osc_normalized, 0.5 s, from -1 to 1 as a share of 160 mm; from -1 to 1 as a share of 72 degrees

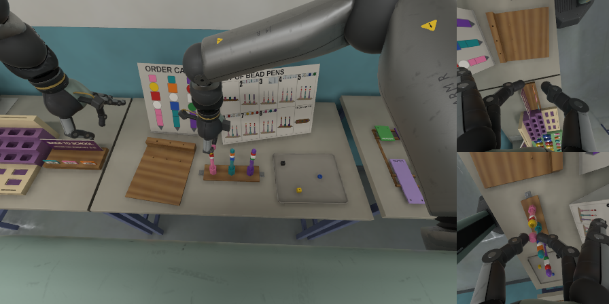R 480 68 214, -1 0 -100, 97 -24 -1, 12, tips 0 -16 144, 23 95 136, 0 14 146, -23 91 138. L 447 377 334, 0 -1 -100, -95 30 0, 27, tips 0 23 144, 23 -100 131, 0 -22 146, -23 -102 129. Base. Head 2 59. Camera 124 5 764, 52 2 -86, 4 -100 0

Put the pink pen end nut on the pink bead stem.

[0.009, 0.047, -0.027, 0.000, 0.000, 0.000, 1.00, 0.000, 0.000, 0.000, 0.000, 0.000, 0.000, 0.000, 0.000, 0.000, 0.000, 0.000, 0.000, 0.000, 0.000, 0.000, 0.000, 0.000, 0.000, 0.57, 0.000, 0.000, 0.000, 0.000, 0.000, 0.000, 0.000, 0.000, 0.000, 0.000, 0.000, 0.000, 0.000, 0.000, 0.000, 0.000, 0.000]
